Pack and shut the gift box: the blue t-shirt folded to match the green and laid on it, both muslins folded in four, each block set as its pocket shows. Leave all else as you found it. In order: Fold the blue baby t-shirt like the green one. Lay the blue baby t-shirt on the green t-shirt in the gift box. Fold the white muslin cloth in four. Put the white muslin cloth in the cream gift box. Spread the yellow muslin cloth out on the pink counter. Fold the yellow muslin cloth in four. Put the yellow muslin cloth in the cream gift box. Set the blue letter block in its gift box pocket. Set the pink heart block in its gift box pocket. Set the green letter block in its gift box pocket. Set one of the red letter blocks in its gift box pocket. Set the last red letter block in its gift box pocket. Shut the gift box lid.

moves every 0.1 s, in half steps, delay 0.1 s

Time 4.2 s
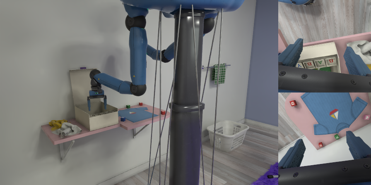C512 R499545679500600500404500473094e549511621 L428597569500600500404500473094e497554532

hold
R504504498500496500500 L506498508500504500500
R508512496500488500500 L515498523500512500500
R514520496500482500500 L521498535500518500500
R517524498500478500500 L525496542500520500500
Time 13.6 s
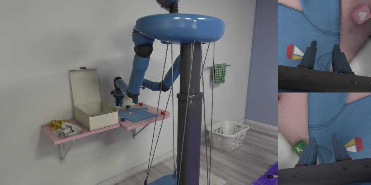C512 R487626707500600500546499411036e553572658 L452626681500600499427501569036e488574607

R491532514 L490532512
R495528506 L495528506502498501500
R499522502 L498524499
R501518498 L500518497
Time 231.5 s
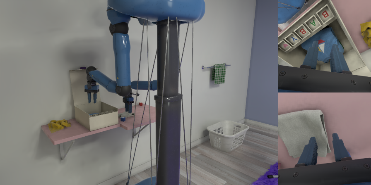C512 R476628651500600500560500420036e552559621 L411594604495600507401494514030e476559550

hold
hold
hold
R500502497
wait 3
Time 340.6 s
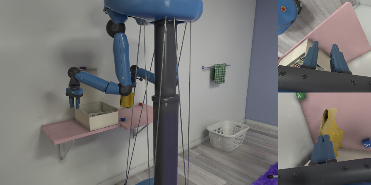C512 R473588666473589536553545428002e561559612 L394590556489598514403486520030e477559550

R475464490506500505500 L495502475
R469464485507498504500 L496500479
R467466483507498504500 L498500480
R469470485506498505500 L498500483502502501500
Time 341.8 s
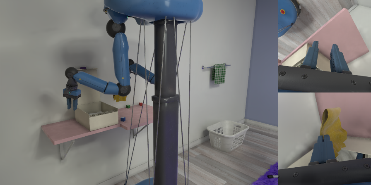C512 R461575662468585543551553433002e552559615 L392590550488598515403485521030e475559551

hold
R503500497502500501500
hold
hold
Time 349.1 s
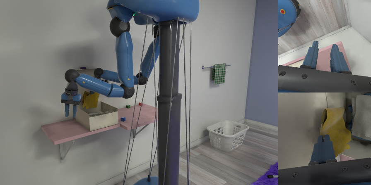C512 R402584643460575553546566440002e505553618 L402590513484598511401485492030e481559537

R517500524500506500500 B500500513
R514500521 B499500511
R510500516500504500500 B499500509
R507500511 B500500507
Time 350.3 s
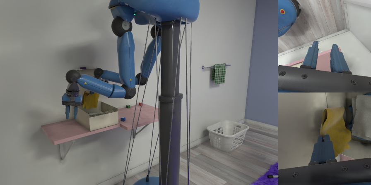C512 R402584643461575553546566440002e504553619 L405590507484598511402485487030e482559535

hold
R499504502
R496508505
R492512506
R491514508500500503500
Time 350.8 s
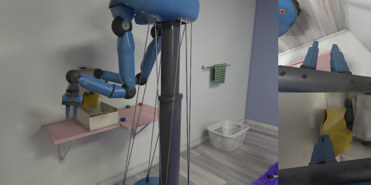C512 R400586644461575553546566440002e503553619 L405590507484598511402485487030e482559535

R490514510
R491516508
R493516505
R496514505
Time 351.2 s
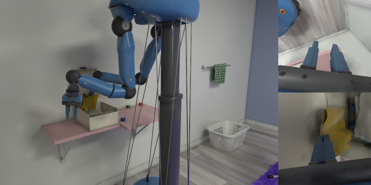C512 R398590646460575553545567440002e502552620 L405590507484598511402485487030e482559535

R497514503
R499514502
R500512500
R501512498
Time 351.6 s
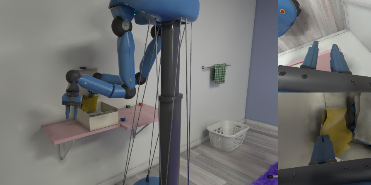C512 R397593647460575553545567440002e501552620 L405590507484598511402485487030e482559535

R501512498
R501512498
R503508497
R505508494
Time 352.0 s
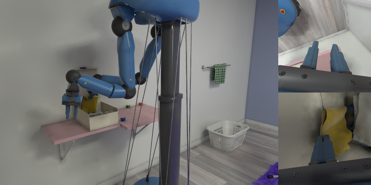C512 R397596646460575553545567440002e501552620 L405590507484598511402485487030e482559535

R509508489
R510508488
R511508486
R511508483
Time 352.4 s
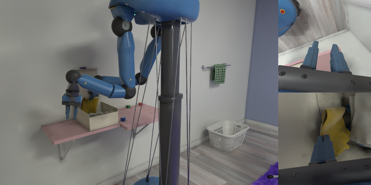C512 R399598644460575553545567440002e503553619 L405590507484598511402485487030e482559535

R511508483
R513508485
R513510485
R514512483
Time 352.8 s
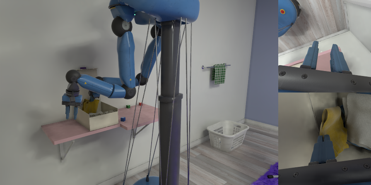C512 R401600641460575553545567440002e505554619 L405590507484598511402485487030e482559535

R514512483498498499500
R514512483
R514512480498500499500
R515512479
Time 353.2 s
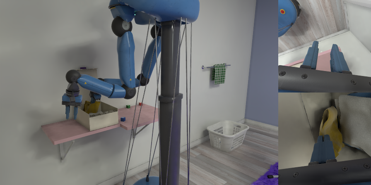C512 R404603637460576552546566440002e507554618 L405590507484598510402485487030e482559535

R515514479497500497500
R516516480
R516516480497500497500
R516516480497500497500
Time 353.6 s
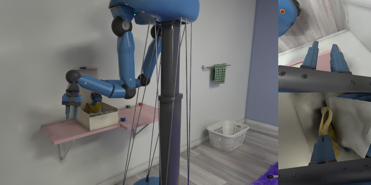C512 R407606633461577551547564439002e509555617 L405590507484598511402485487030e482559535

R516514480497500497500
R515514481497500497500
R515514481495500496500
R515516481495500496500
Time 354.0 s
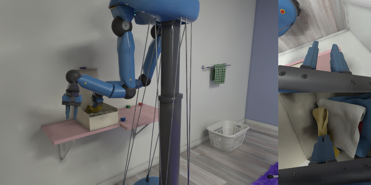C512 R410610629463580548548561437002e510555617 L405590507484598511402485487030e482559535

R515514481494500495500
R515514481491500495500
R515514481491500495500
R515514481492500494500
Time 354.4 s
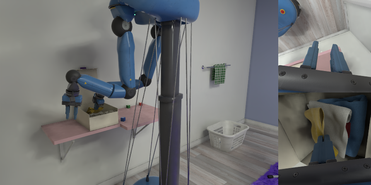C512 R413613625466583544550555434002e511555617 L405590507484598511402485487030e482559535

R514512483494500495500
R513510485494500495500
R510510488494500495500
R508508491495500496500
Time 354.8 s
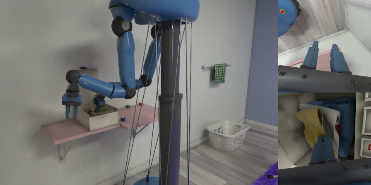C512 R415616621470587540553550431002e511555616 L405590507484598511402485487030e482559535

R505504494497500497500
hold
hold
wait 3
R500496500
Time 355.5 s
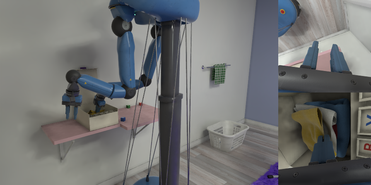C512 R416617621471588538553548430002e511555616 L405590507484598511402485487030e482559535

hold
hold
R503500500
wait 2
R503500497
R503502497
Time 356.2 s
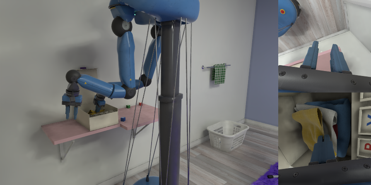C512 R416616621471588538553548430002e511555616 L405590507484598511402485487030e482559535

R503502497498500499500
R503502497497500497510
R504502498498500499505
R504500498498500499508
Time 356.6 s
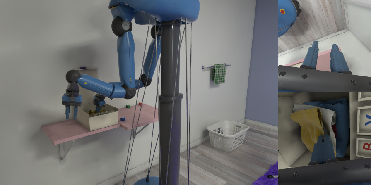C512 R416617620472588537554547430007e510555616 L405590507484598511402485487030e482559535

hold
R503498497498500499503
R504498495
R504498495498500499516
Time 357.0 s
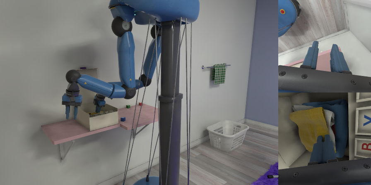C512 R416617620473589536554545429015e510555616 L405590507484598511402485487030e482559535

R504498495
R504498495497500500500
R507498495496500499500
R507498495495500496500
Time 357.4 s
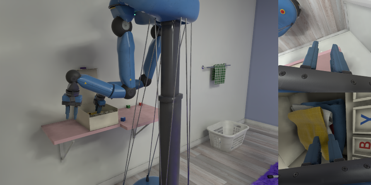C512 R417617619473590534555543428020e511555617 L405590507484598511402485487030e482559535

R505498494495500496500
R505498494495500496500
R508496494495500496500
R506496492494500495503
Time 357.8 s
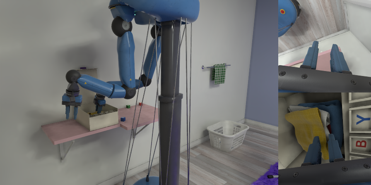C512 R418616618476592531556539427020e510555617 L405590507484598511402485487030e482559535

R506496492494500495500
R506494492494500495500
R508490494494500495500
R508486494494500495500
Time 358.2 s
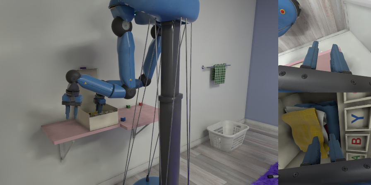C512 R419615616480594526557533425023e510555617 L405590507484598511402485487030e482559535

R508480494494500495500
R507474495492500494503
R507474495492500494500
R509474495492500494504
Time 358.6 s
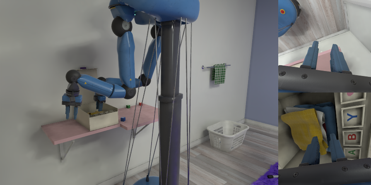C512 R421610615484596521559526423026e509555617 L405590507484598511402485487030e482559535

R514474496492500494500
R517474495492500494504
R522474495491500492500
R528474494489498491503
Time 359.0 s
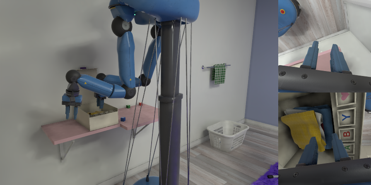C512 R424605614489598515560518422034e509555618 L405590507484598511402485487030e482559535

R531474497491498492500
R533474498491498492504
R533476498491498492500
R530478498491498492504
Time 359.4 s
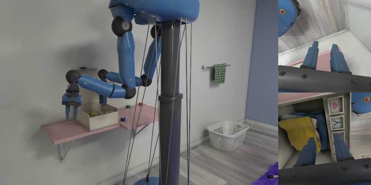C512 R431599614494600507562509422041e512556619 L405590507484598511402485487030e482559535

R524482499492498494500
R520486498495498496500
R511492499
R506496499498500499500
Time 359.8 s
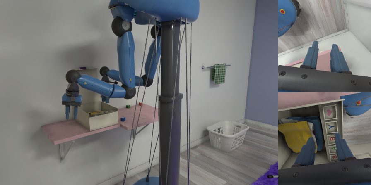C512 R435596614497600503563504423045e514556620 L405590507484598511402485487030e482559535

R501498498
hold
hold
hold
R515500504500496500500
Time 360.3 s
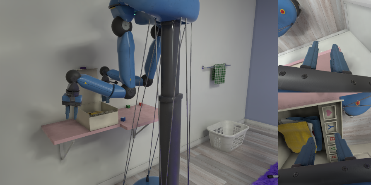C512 R434596614498600502563503423045e514556620 L405590507484598511402485487030e482559535

R527502512498494499503
R536504516497492500500
R542504519497490500500
R543504520497488500500
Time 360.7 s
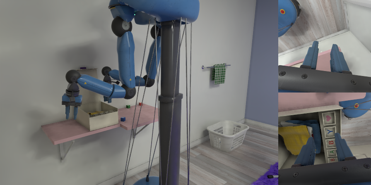C512 R440596617498600501567502426045e520558621 L405590507484598511402485487030e482559535

R545504521497488500500
R546506520497488500500
R546506520498486499500
R543508520498486499500
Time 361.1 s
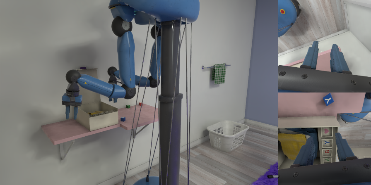C512 R450598621498600498574500433048e530559622 L405590507484598511402485487030e482559535

R542512521499486502503
R543518520499484502500
R543522520500484500500
R539528519500484500500
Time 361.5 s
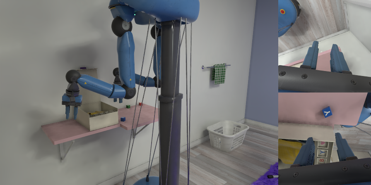C512 R459601626498600497581500442048e540559622 L405590507484598511402485487030e482559535

R534530515499484502500
R524532509499488502500
R512534505500492500500
R504536501500494500500
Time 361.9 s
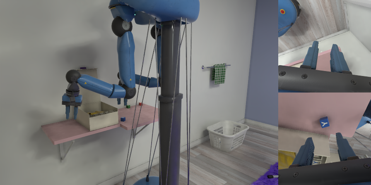C512 R465608629497600495587500450051e546559621 L405590507484598511402485487030e482559535

R503538500500496500500
R504540498502496501500
R504540498502496501500
R503538497500496500500
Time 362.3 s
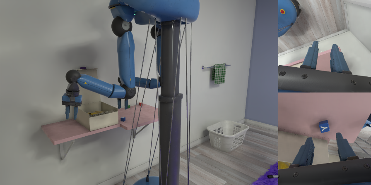C512 R465617629497600496589500454051e547558621 L405590507484598510402485487030e482559535

R501534498
R501528498500498500500
R501522498
R501512498
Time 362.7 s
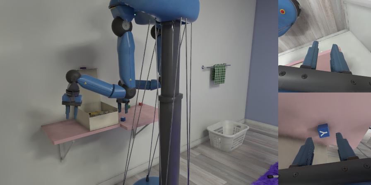C512 R465624629498600495590500455051e546559621 L405590507484598510402485487030e482559535

R503504500
hold
hold
R501506498502498501500
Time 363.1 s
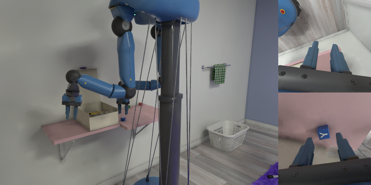C512 R466625629498600495590500455051e546558621 L405590507484598511402485487030e482559535

R501514498
R501520498500496500500
R500522500500496500497
R503522500
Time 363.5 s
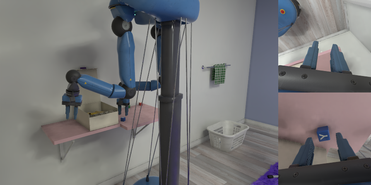C512 R465628629498600496591500458051e546559621 L405590507484598511402485487030e482559535

R503520500499498502500
R501518498499498502496
R501518498500500500497
R501516498
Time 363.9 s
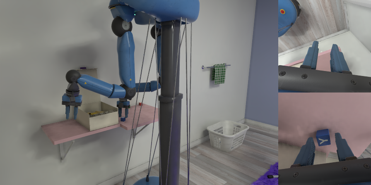C512 R466633629498600495591500459045e545559621 L405590507484598511402485487030e482559535

R501514498
R500510497
R498506499
hold
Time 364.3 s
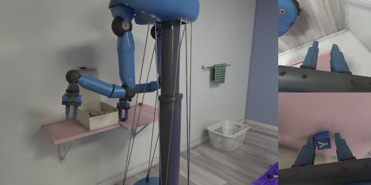C512 R465636628498600495591500458045e544559621 L405590507484598510402485487030e482559535

R503502500
R503500500500500500495
hold
hold
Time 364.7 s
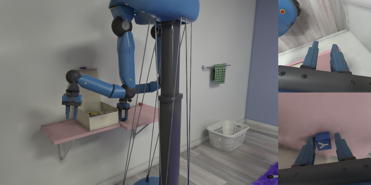C512 R465636629498600495591500458045e544559621 L405590507484598511402485487030e482559535

R501500498502500501495
R501500498502500501495
R501500498500500500495
hold
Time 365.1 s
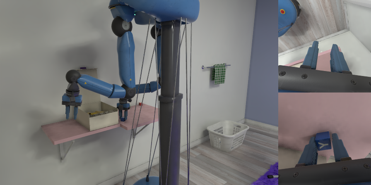C512 R465636629497600496591501458032e544559621 L405590507484598511402485487030e482559535

R501498498500500500495
hold
R503500500500500500496
hold
R501500498500500500495
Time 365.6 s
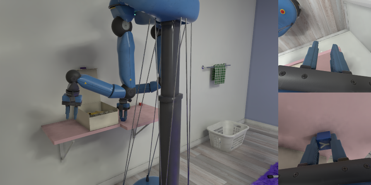C512 R465636628498600496591500458029e545559621 L405590507484598511402485487030e482559535

hold
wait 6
R503488500
R503476500
R503470500
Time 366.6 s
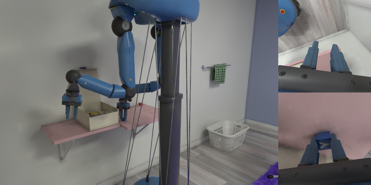C512 R466634628498600496591500458029e545559621 L405590507484598510402485487030e482559535

R503466500
R503462500
R501458498
R500454500500502500500
